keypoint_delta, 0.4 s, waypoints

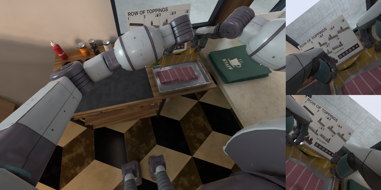R 320 500 556, 1 100 0, -20 0 98, 0, tips 22 50 152, 33 67 154, 8 68 153. L 136 501 520, 0 100 0, 21 0 -98, 0, tips 22 -52 152, 33 -69 154, 9 -68 153. Base. Camera 1421, 0 90 44, 100 0 0

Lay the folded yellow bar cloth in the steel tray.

R495535505500501499500501499t502511495i499495498m500494497 L494536504501500500501500500t501490496i499505498m500505498
